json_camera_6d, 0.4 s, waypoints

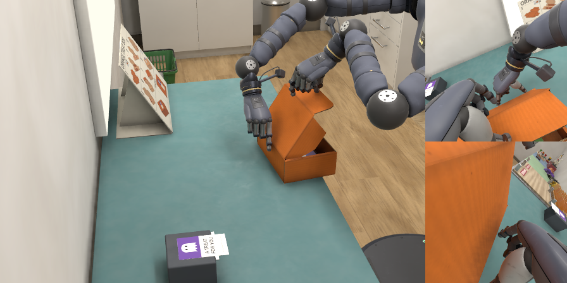R 154 -9 1768, 4 86 50, 25 48 -84, 71, tips 15 -12 123, 15 104 124, 6 43 74, -10 40 66, -22 39 60. L 269 -149 1680, -3 72 70, 97 -16 20, 37, tips 15 -11 125, 15 -83 126, 7 -43 74, -10 -40 66, -22 -39 59. Base. Camera 952, -4 -87 -50
{"right": {"position": [0.154, -0.009, 1.768], "rotation": [0.967, -0.162, 0.197, 0.252, 0.478, -0.842], "gripper": 0.071, "thumb": [0.015, -0.012, 0.123], "index": [0.015, 0.104, 0.124], "middle": [0.006, 0.043, 0.074], "ring": [-0.010, 0.040, 0.066], "little": [-0.022, 0.039, 0.060]}, "left": {"position": [0.269, -0.149, 1.680], "rotation": [-0.258, -0.680, 0.686, 0.966, -0.160, 0.205], "gripper": 0.037, "thumb": [0.015, -0.011, 0.125], "index": [0.015, -0.083, 0.126], "middle": [0.007, -0.043, 0.074], "ring": [-0.010, -0.040, 0.066], "little": [-0.022, -0.039, 0.059]}, "base": [0.000, 0.000, 0.000]}

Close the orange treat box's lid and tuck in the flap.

{"right": {"position": [0.159, -0.006, 1.770], "rotation": [0.967, -0.163, 0.197, 0.253, 0.477, -0.842], "gripper": 0.071, "thumb": [0.015, -0.012, 0.123], "index": [0.015, 0.106, 0.124], "middle": [0.006, 0.043, 0.074], "ring": [-0.010, 0.040, 0.066], "little": [-0.021, 0.039, 0.059]}, "left": {"position": [0.277, -0.141, 1.688], "rotation": [-0.232, -0.679, 0.696, 0.965, -0.069, 0.254], "gripper": 0.038, "thumb": [0.015, -0.011, 0.124], "index": [0.015, -0.083, 0.126], "middle": [0.007, -0.043, 0.075], "ring": [-0.010, -0.040, 0.066], "little": [-0.022, -0.039, 0.059]}, "base": [0.000, 0.000, 0.000]}
